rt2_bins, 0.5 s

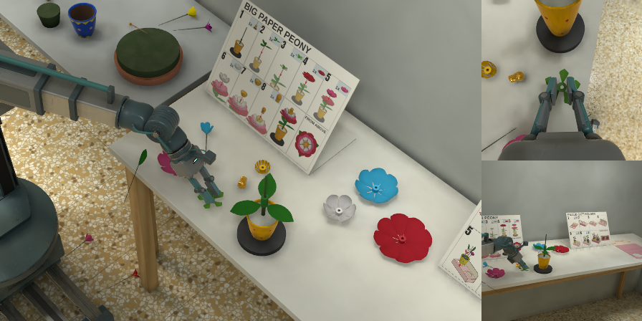R 720 329 64, 60 15 -79, 24 -97 0, 17. Base. Camera 1592 -479 1710, -43 45 -79, 70 72 3

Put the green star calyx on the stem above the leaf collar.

0 139 141 213 129 128 131 221 128 128 128
